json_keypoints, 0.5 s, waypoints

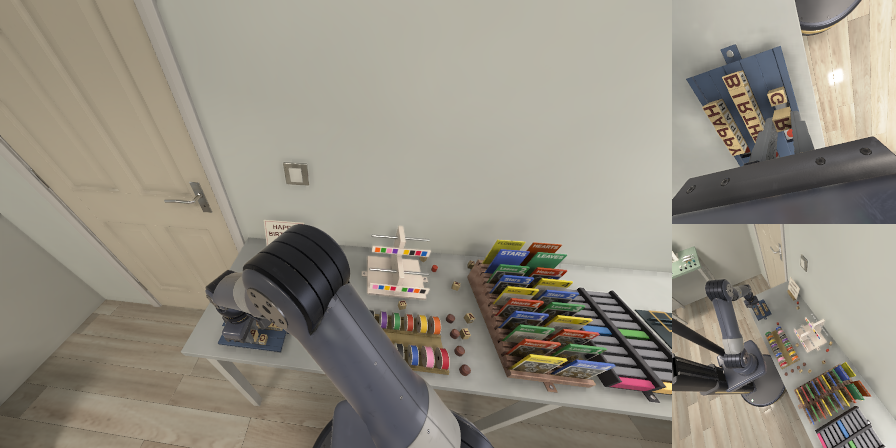R 289 436 62, 0 -1 -100, -100 2 0, 21. Base. Camera 25 163 729, 76 7 -65, 10 -100 0
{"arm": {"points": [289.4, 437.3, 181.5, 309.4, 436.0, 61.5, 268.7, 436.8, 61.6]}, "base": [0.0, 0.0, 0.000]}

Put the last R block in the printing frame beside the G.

{"arm": {"points": [290.1, 434.0, 159.8, 299.7, 432.9, 39.7, 279.7, 433.2, 39.8]}}
